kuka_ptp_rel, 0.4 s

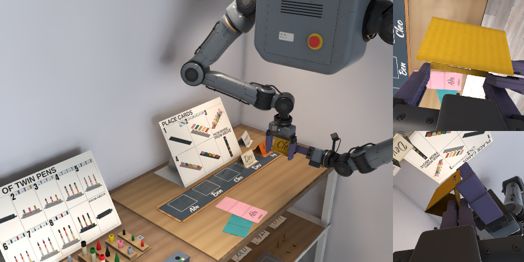R joints 10 33 -91 86 1 37 -142, 129 72 242, 0 100 0, -89 0 46, 7. L joints -20 40 -61 125 2 -81 65, 94 118 218, 0 0 -100, 0 -100 0, 89. Torso joints 786. Base. Camera -1274 -601 1004, 70 58 -42, 65 -76 1

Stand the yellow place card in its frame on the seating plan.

R: PTP_REL {A1 -0.01, A2 1.94, A3 -0.06, A4 0.37, A5 0.06, A6 1.57, A7 -0.01}
R: GRIP(15.4)
L: GRIP(82.7)
